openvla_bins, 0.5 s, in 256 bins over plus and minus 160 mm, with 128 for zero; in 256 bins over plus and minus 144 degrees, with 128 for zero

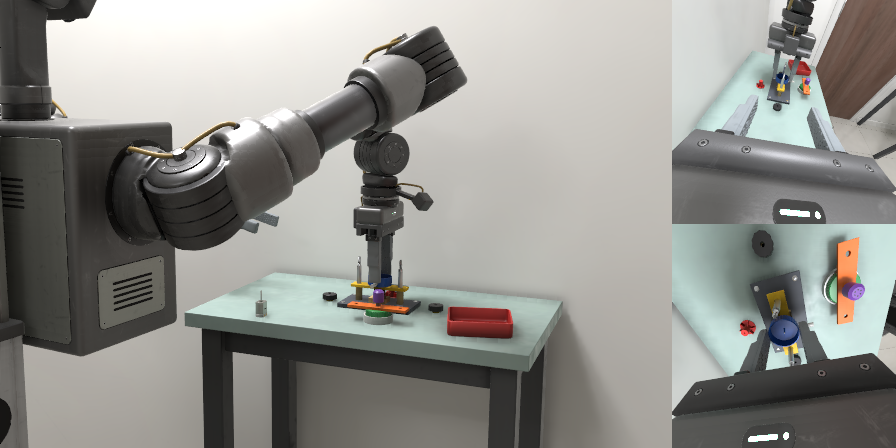R 77 85 1459, 0 99 17, -40 15 -90, 41. L -135 -2 1534, 89 32 -32, -38 15 -91, 70. Base. Camera 379, 1 -99 -16

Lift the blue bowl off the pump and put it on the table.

128 113 126 128 128 128 82 128 128 128 128 128 128 162 128 128 128
